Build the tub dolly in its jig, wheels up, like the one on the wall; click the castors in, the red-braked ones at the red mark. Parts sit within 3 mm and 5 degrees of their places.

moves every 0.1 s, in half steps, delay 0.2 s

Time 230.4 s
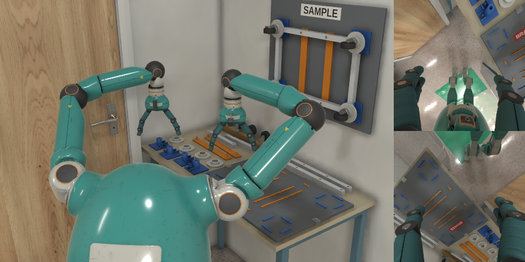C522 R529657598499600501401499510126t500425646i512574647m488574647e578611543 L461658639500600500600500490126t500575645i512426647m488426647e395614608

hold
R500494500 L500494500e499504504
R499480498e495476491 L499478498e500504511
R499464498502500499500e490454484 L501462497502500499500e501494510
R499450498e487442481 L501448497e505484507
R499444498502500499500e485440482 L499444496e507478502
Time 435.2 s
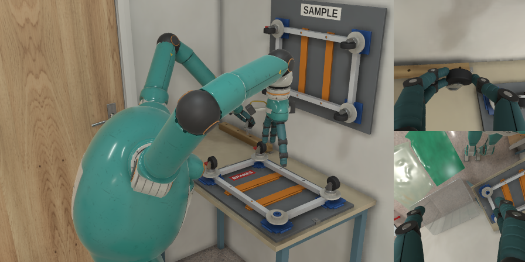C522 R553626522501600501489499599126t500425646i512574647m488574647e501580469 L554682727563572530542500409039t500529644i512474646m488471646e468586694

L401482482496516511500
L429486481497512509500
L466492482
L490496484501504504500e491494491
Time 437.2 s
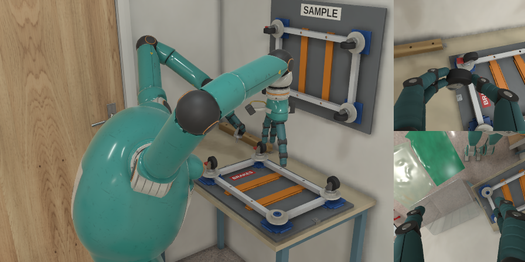C522 R553626522501600501489499599126t500425646i512574647m488574647e501580469 L545677690555581518531500405039t500529644i512474646m488471646e451592699

L552500437500494500500e595656550
Re500500500 L553502435e609640521
L558502427500496500500e625616493
L561502417500494500500e635594469
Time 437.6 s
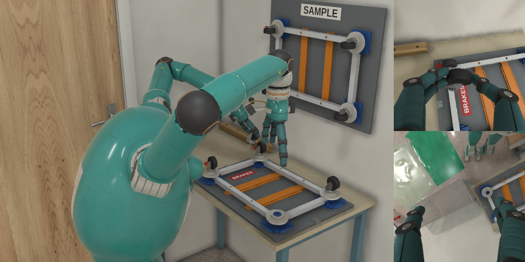C522 R553626522501600501489499599126t500425646i512574647m488574647e501580469 L557677676555581520534500406039t500529644i512474646m488472646e469620712

L557502405503494499500e637570450
L548502400503496497500
L533506395503494497500
L517508392501494496500e602522422
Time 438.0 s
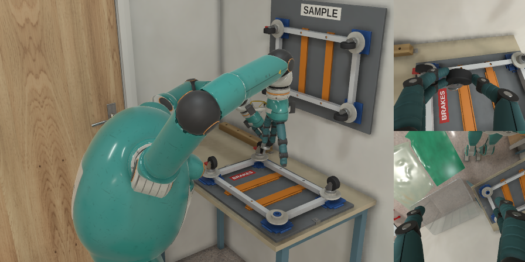C522 R553626522501600501489499599126t500425646i512574647m488574647e501580469 L570677659555581522538500408039t500529644i512474646m488472646e497641706

L505508390502494494500e592490421
L492508390504494493500e585468416
L486510390504494493500e581460409
L483510391502494494500e573456400
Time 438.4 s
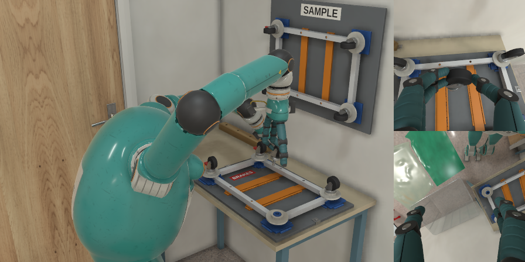C522 R553626522501600501489499599126t500425646i512574647m488574647e501580469 L575678636556579526543500409039t500529644i512474646m488472646e520645690

L481512393502494494500e565454387
L481510391504494493500e556448382
L483512393504494493500e545446372
L483512393504494495500e530446365
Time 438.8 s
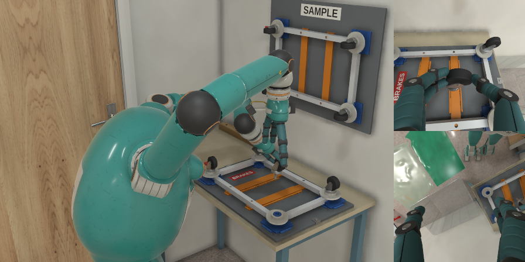C522 R553626522501600501489499599126t500425646i512574647m488574647e501580469 L572681612559575531547500412039t500529644i512474646m488472646e536636668

L483510391502494494500e516446362
L481508391503494492500e501446357
L482514401504494495500e490458366
L485516413504496495500e480466382
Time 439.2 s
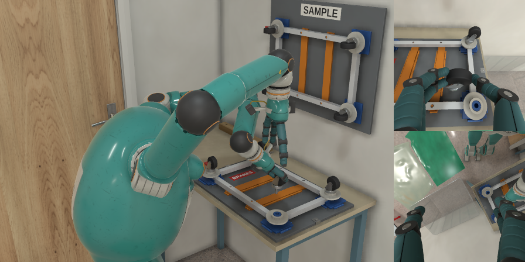C522 R553626522501600501489499599126t500425646i512574647m488574647e501580469 L569683588561570536551500414039t500529644i512474646m488472646e543624638

L491522438501498496500e480478413
L496526469e483484448
L499520491e491490476
L501508498
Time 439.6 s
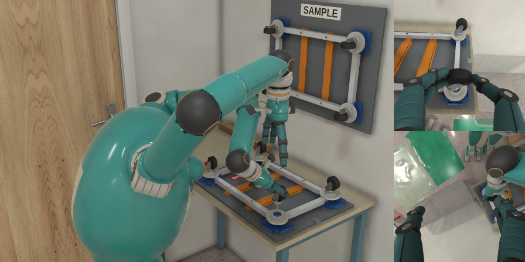C522 R553626522501600501489499599126t500425646i512574647m488574647e501580469 L566687570563567541554500416039t500529644i512474646m488472646e540617613

hold
L500498500
hold
L500500500500498500500
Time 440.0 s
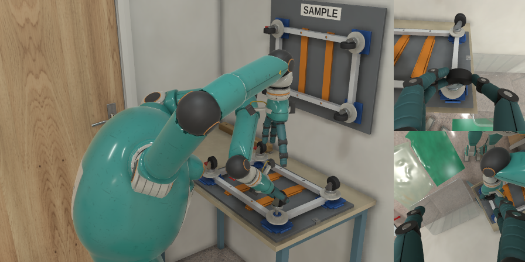C522 R553626522501600501489499599126t500425646i512574647m488574647e501580469 L566689569563567540554500416039t500529644i512474646m488472646e539616610

hold
hold
hold
L499500504503500497500t500463484m500534486
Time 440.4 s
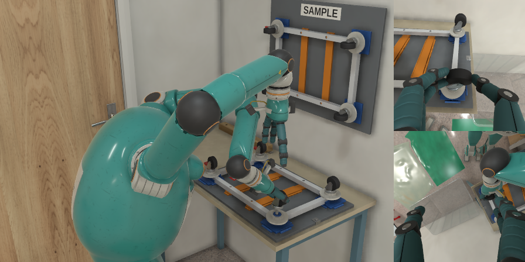C522 R553626522501600501489499599126t500425646i512574647m488574647e501580469 L566689569562567541554500416039t500529644i512474646m488472646e539616610

L500502506506500494500
L501510504506500496500
L501518503
L500524500
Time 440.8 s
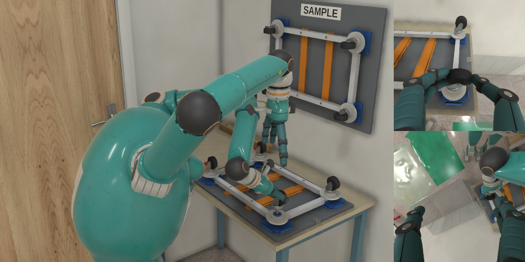C522 R553626522501600501489499599126t500425646i512574647m488574647e501580469 L566690569564564542555501416039t500529644i512474646m488472646e538616609

L500524500
L500520500
L500518500
L500520500
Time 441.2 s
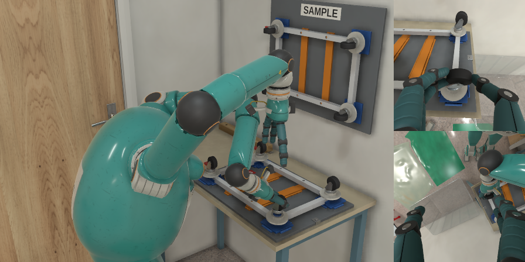C522 R553626522501600501489499599126t500425646i512574647m488574647e501580469 L566695569564564543555501416039t500529644i512474646m488472646e539619607

L500522500
L497526501
L499532502
L499530502t500461482m500531489
